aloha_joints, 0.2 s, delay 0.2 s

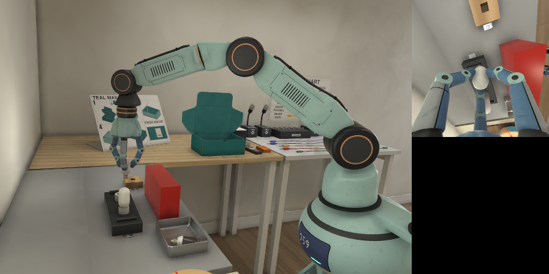R joints 23 40 62 4 68 -165, 562 -242 120, 0 -1 -100, -78 63 -1, 23, tips 0 -19 147, 17 10 146, -17 10 147. Torso joints 186. Camera 570 685 412, -26 -94 -20, -96 26 7
[0.401, 0.693, 1.086, 0.071, 1.183, -2.882, 0.16, 0.000, -0.019, 0.147, 0.017, 0.010, 0.146, -0.017, 0.010, 0.147, 0.186]

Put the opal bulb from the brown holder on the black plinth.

[0.308, 0.684, 1.115, 0.066, 1.169, -2.907, 0.06, 0.000, -0.004, 0.140, 0.001, 0.000, 0.137, 0.001, -0.001, 0.137, 0.186]
